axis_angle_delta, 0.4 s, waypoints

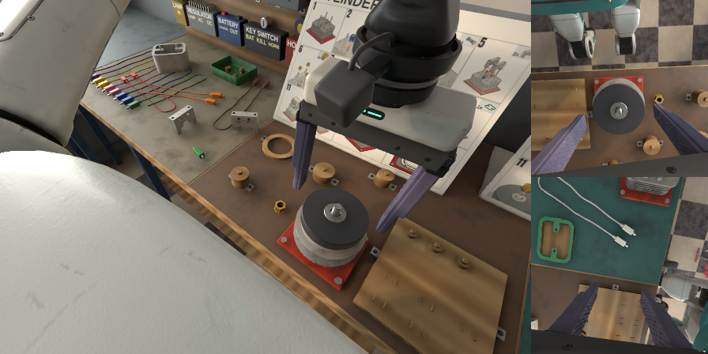R 363 -220 992, 0 0 -100, -100 1 0, 70. L 338 81 983, 0 0 -100, -7 100 0, 110. Base. Camera 130 47 1254, 50 39 -77, 61 -79 0

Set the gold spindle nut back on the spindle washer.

right position: 0.0 0.0 0.0; rotation: -0.82 0.42 0.38 0.1
left position: 0.3 2.4 0.9; rotation: 0.00 0.00 1.00 35.5; gripper: 5.8
base: 0.0 0.0 0.0
